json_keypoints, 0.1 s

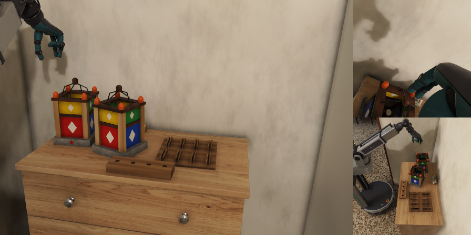R 693 -96 1303, 0 -1 -100, 85 -52 1, 59, tips 15 10 122, 24 85 123, 6 85 123, -9 32 78, -18 32 70. Base. Camera -540 -489 1492, 94 -6 -33, -5 -100 3
{"arm": {"points": [692.5, -95.1, 1422.5, 659.2, -75.3, 1302.2, 727.0, -116.6, 1302.8], "thumb": [14.7, 10.5, 122.2], "index": [23.8, 84.8, 123.1], "middle": [6.2, 85.0, 123.0], "ring": [-8.8, 31.6, 78.1], "little": [-18.2, 32.0, 70.1]}, "base": [0.0, 0.0, 0.000]}

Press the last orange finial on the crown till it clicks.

{"arm": {"points": [676.0, -92.9, 1435.9, 641.8, -72.9, 1315.8, 709.7, -114.4, 1315.9], "thumb": [14.7, 11.0, 122.0], "index": [23.7, 84.5, 123.1], "middle": [6.2, 84.5, 123.0], "ring": [-8.9, 31.5, 76.9], "little": [-17.8, 32.2, 70.1]}}
